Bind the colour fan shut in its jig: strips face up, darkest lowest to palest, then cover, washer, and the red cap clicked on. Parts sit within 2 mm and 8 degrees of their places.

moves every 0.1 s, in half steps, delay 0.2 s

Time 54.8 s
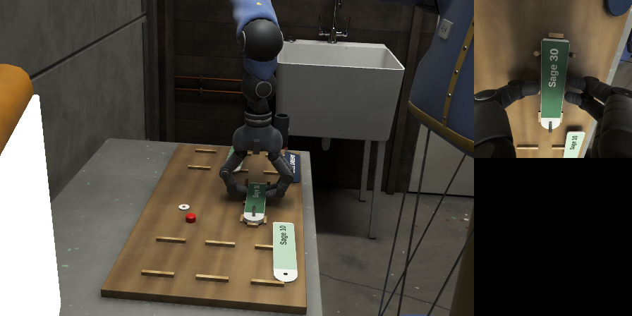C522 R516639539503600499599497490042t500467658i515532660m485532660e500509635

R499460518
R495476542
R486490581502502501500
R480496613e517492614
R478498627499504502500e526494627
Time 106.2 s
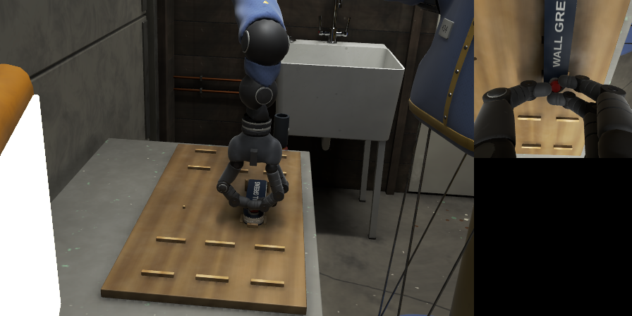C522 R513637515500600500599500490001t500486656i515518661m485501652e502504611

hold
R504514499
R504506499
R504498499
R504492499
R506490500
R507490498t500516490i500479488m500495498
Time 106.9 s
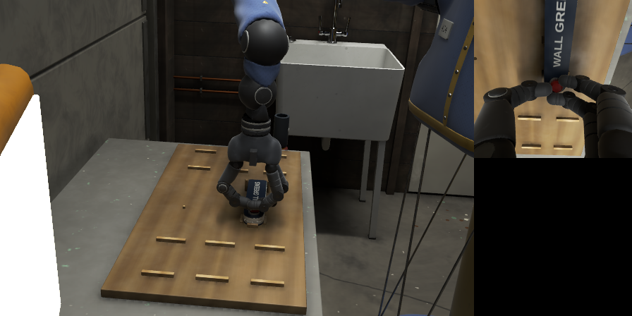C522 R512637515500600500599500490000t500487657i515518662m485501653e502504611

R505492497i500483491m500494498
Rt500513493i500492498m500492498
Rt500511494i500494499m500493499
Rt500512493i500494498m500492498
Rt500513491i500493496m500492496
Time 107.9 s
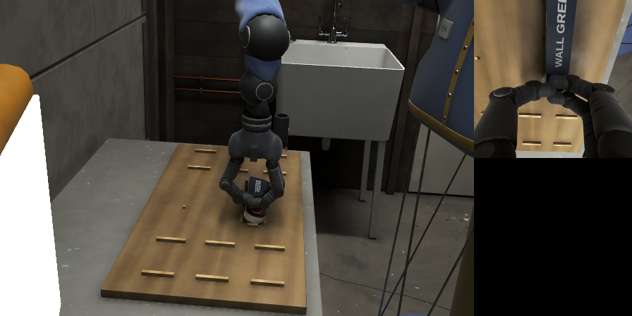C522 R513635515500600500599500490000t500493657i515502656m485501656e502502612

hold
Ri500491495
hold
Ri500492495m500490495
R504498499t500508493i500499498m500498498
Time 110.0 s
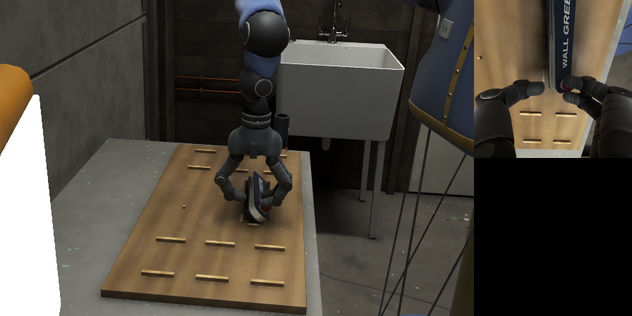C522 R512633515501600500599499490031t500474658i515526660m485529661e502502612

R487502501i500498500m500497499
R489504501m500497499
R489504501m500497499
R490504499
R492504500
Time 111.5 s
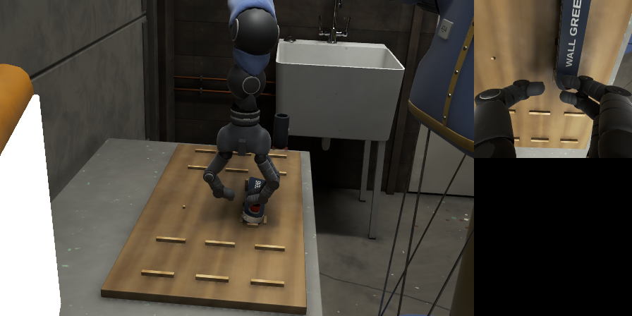C522 R507632516500600500599500490026t500475658i515523660m485523660e502500613

R524500496
R519500497
R513500497
R507498498
R505498497
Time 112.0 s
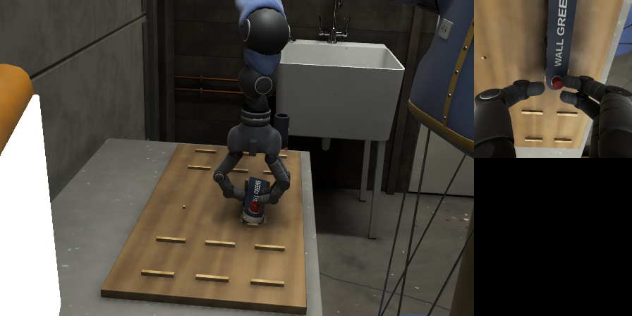C522 R512632515500600500599500490027t500475658i515524660m485523660e503500612

hold
hold
hold
R507498498501500511500
R511500497503500519500e508482469
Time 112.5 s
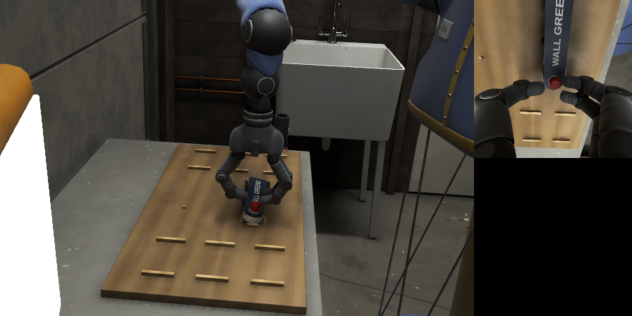C522 R513632515500600500599500490027t500475658i515524660m485523660e503501612

R512504495501500525500
R507508496502500523500
R502512499502500515500
R500514500
R498516499
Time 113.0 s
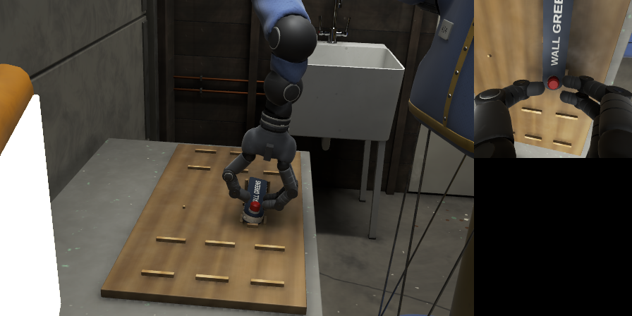C522 R515634515483599502598517490027t500475658i515524660m485523660e504497605

R498512499
R500506500
R502502499
hold
Rt500504500i500496500m500496500
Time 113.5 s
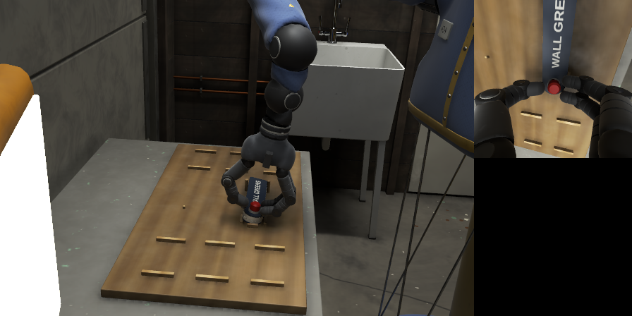C522 R514637515482598502598518490027t500475658i515524660m485523660e504500603

Rt500505500i500495500m500495500
Rt500505500i500495500m500495500
Rt500503500i500495500m500495500
Rt500503500i500495500m500495500
Rt500503500i500495500m500495500
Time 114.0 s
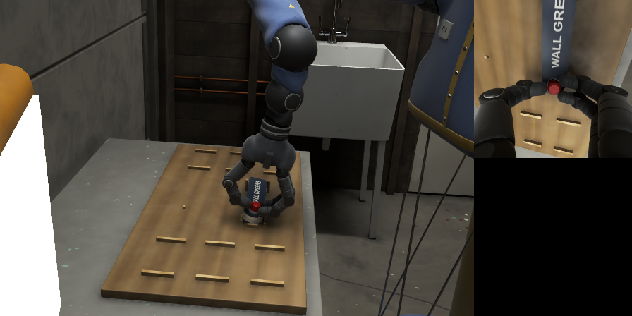C522 R514637515482598502598518490017t500480658i515519660m485519660e504500603

Rt500498500i500501500m500495500
Rm500495500
Rm500495500
Rt500503499i500497499m500499499
Rt500505499i500496499
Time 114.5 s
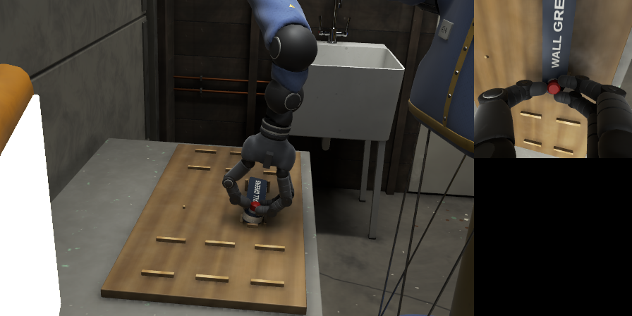C522 R514637515482598502598518490014t500479659i515518660m485512661e504500603

Rt500504499
Rt500503499m500499499
Ri500496499m500498499
Rt500504498m500497498
hold
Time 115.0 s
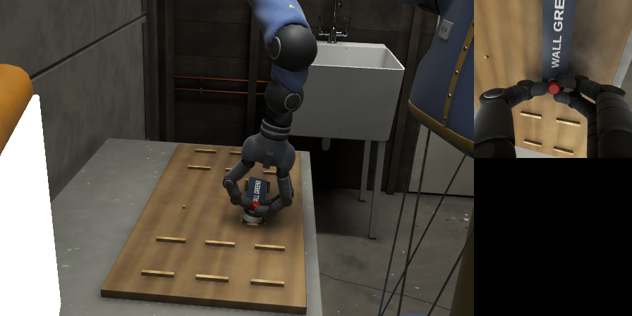C522 R514637515482598502598518490011t500481659i515516660m485512660e504500603

Ri500496498
hold
R504498499i500495498
R506498500m500497499
R506498500t500505498
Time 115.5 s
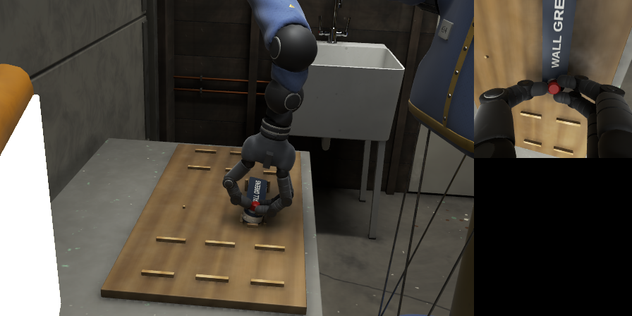C522 R514637515482598502598518490011t500481659i515516660m485512660e504500603

R506498500
R506498500
hold
Rm500497499
R502500499499500496500i500496498
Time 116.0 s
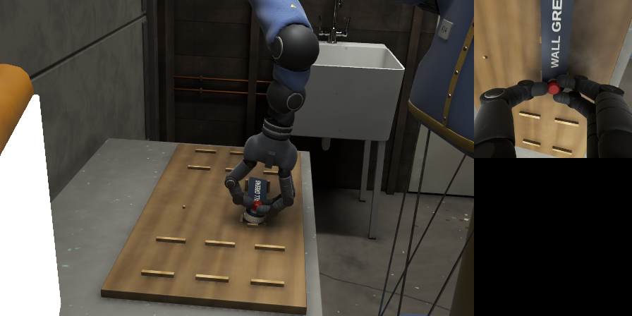C522 R515637515482598502598518490010t500481658i515515660m485511660e504500603

R500500500500500492500
R498500499499500489500
R498500499499500487500
R498498499498500485500
R498498499498500485500
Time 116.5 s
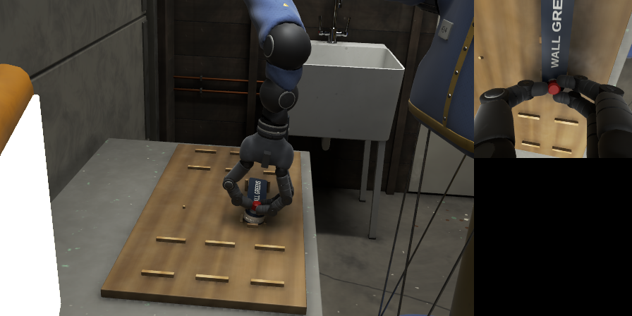C522 R514638515488599501599512490009t500481659i515515660m485511660e503501605

R498498499497500487500
R499498498498500491500
R501498498
R502498499501500498500
hold
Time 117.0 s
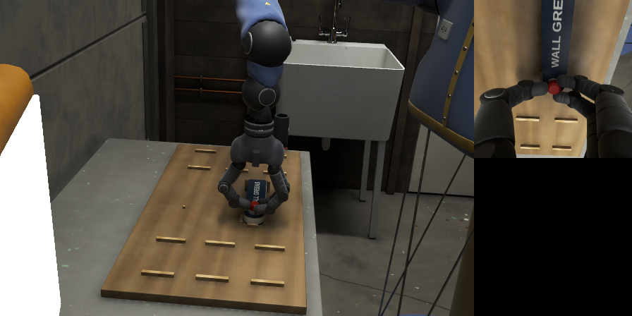C522 R514638515500600500599500490010t500481659i515515660m485511660e502504611

hold
hold
hold
hold
Ri500495497m500498499
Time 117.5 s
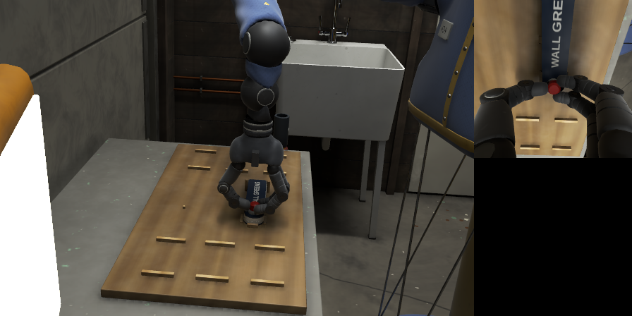C522 R514638515500600500599500490009t500481659i515515660m485511660e502504611

hold
hold
R502496499
R502494499
Re501496498
R502494501
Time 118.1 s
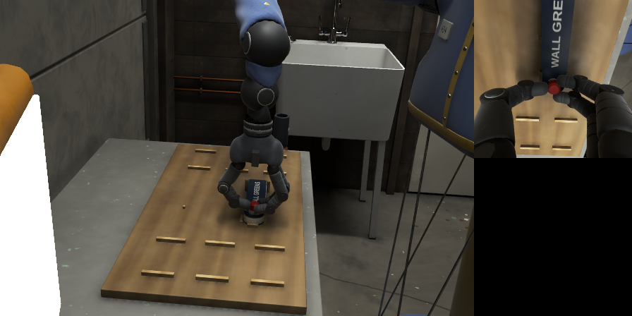C522 R514638515500600500599500490009t500481659i515515660m485511660e502504611

hold
hold
hold
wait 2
R502494499
R503492497
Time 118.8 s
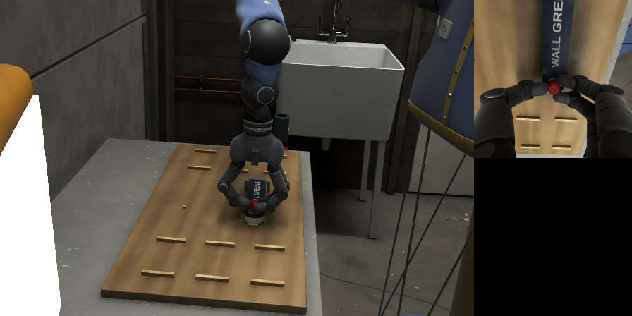C522 R514637515500600500599500490009t500481659i515515660m485511660e502503611

R503490497
R501490496
hold
R502496499
R502498499
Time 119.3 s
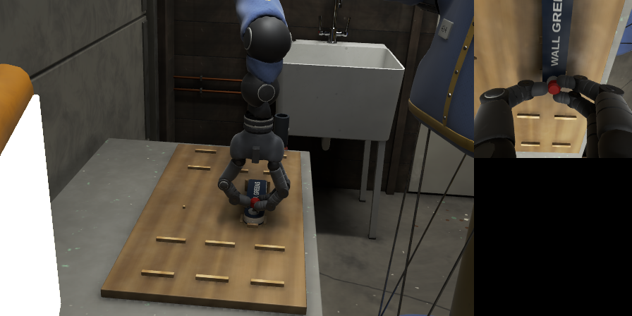C522 R514635515500600500599500490009t500481659i515515660m485511660e502502611

R502500499
R502504499
R502506501
R500508500
R502506499
R503504497
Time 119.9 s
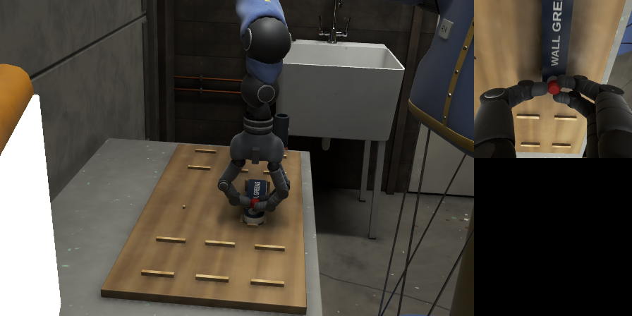C522 R514636515500600500599500490009t500481659i515515660m485511660e502503611

R502504499
R502502499
Rt500504498i500497499m500499500
Rt500501499i500499499
Rt500499500i500501500m500501500
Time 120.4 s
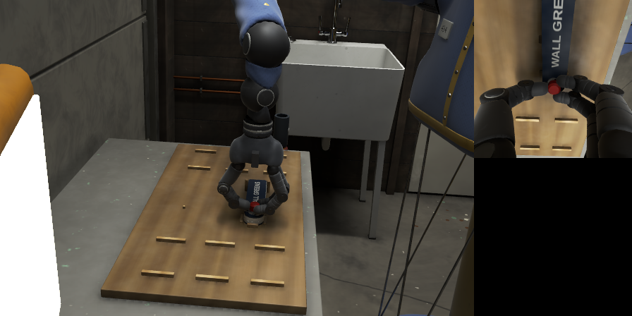C522 R513638515500600500599500490009t500481659i515515660m485511660e502504611

Rt500498500i500502500m500502500
Rt500497500i500503500m500504500
Rt500496500i500504500m500505500
hold
Rt500500499m500506500
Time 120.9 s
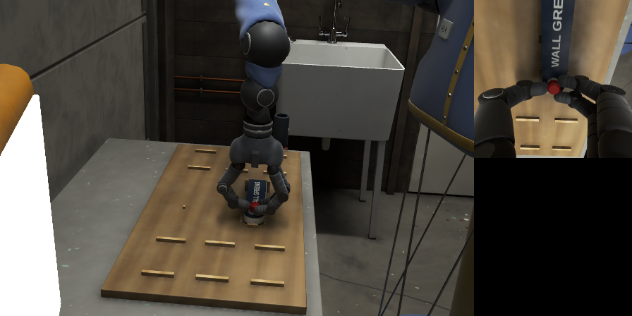C522 R513638515500600500599500490014t500479659i515517660m485513660e502504611

Rt500501500
hold
hold
R502492501
R502488501
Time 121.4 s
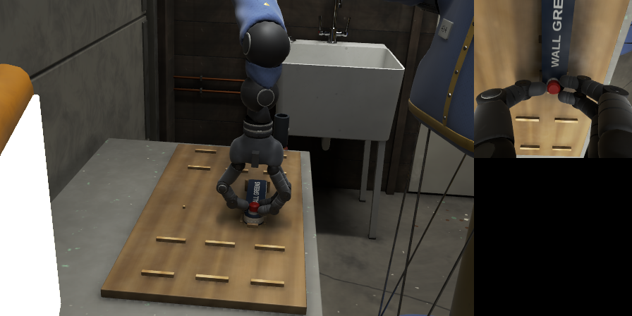C522 R514638515500600500599500490021t500477659i515520660m485520660e502504611

R502486501
R502490501
hold
hold
Rt500506500i500495500m500495500
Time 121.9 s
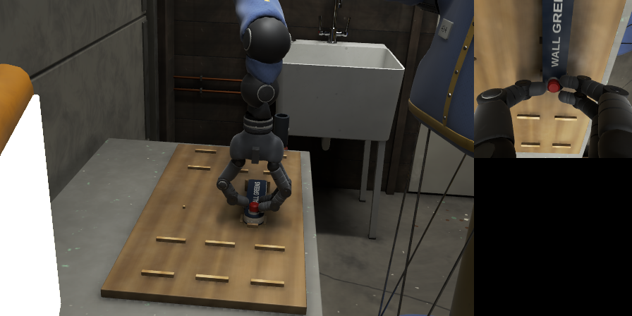C522 R514636515500600500599500490021t500477659i515520660m485521660e502503612

hold
Rt500505500i500495500m500495500
Rt500504500i500495500m500494500
Rt500498500i500495500m500495500
Ri500500499m500494500
Rt500501499i500499499m500499499
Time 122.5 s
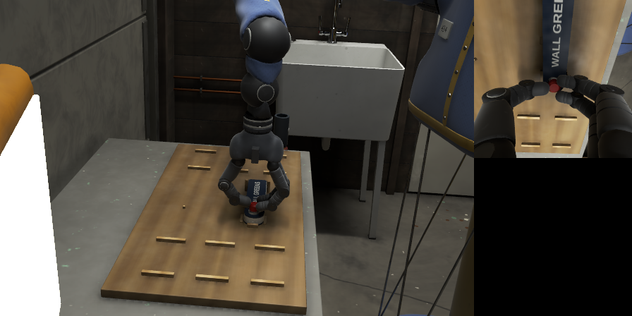C522 R513636516500600500599500490010t500483659i515515660m485515660e502503612

R501498498t500505497i500498498m500500498
Rm500500498
hold
Rt500503499m500498499
hold
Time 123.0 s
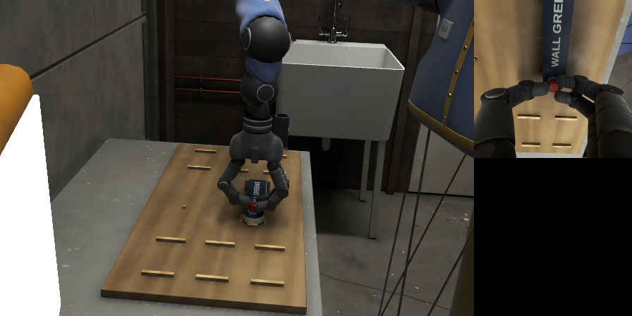C522 R513636515500600500599500490009t500483658i515515660m485513660e502503612

Ri500496498
hold
Rm500497499
Rt500507497i500493496m500494497
R502502499t500511494i500490494m500491495
